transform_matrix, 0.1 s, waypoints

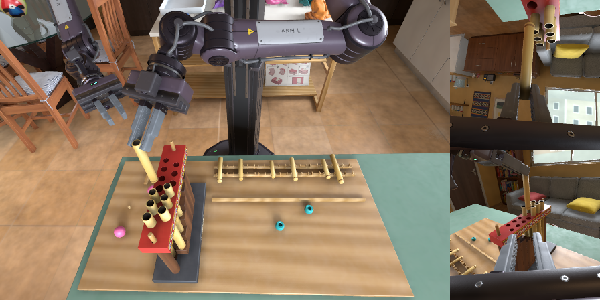R 528 -116 289, 50 85 -17, 86 -50 -1, 23. L 630 55 362, 87 0 -50, -1 100 0, 14. Base. Camera 831 310 662, -59 -28 -76, -37 93 -5
right matrix: 0.093 0.864 0.495 0.528 0.146 -0.504 0.851 -0.116 0.985 -0.006 -0.173 0.289; gripper: 0.023
left matrix: -0.498 -0.006 0.867 0.630 -0.006 1.000 0.004 0.055 -0.867 -0.003 -0.499 0.362; gripper: 0.014
base: 0.000 0.000 0.000

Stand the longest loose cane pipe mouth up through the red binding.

right matrix: 0.092 0.866 0.492 0.528 0.155 -0.500 0.852 -0.116 0.984 -0.002 -0.181 0.289
left matrix: -0.499 -0.005 0.867 0.630 -0.004 1.000 0.004 0.056 -0.867 -0.002 -0.499 0.349; gripper: 0.000
base: 0.000 0.000 -0.001
